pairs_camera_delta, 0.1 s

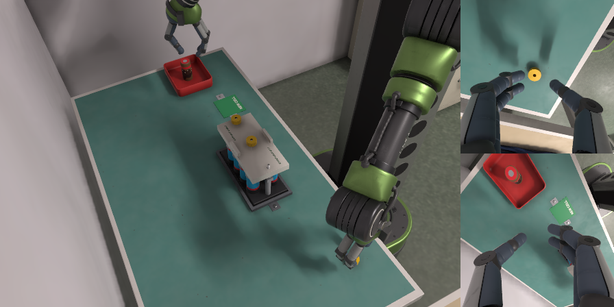R -111 -285 1108, 6 64 77, 99 5 -12, 34, tips 0 -26 145, 12 25 147, -12 25 147. L 272 205 862, 6 64 77, 77 -52 37, 40, tips 0 29 146, 12 -28 146, -12 -28 147. Base. Camera 1557, -6 -64 -76

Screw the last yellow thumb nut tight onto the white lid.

R: position x=+0 y=+0 z=+0 grip=-1 thumb thumb_x=+0 thumb_y=+0 thumb_z=+0 index index_x=+0 index_y=+0 index_z=+0 middle middle_x=+0 middle_y=+0 middle_z=+0 | L: position x=+1 y=+4 z=+5 rotation rx=-0.2 ry=-0.3 rz=-0.2 grip=-1 thumb thumb_x=+0 thumb_y=+0 thumb_z=+0 index index_x=+0 index_y=-1 index_z=+0 middle middle_x=+0 middle_y=+0 middle_z=+0 | base forward=+0 left=+0 turn_left=+0.0
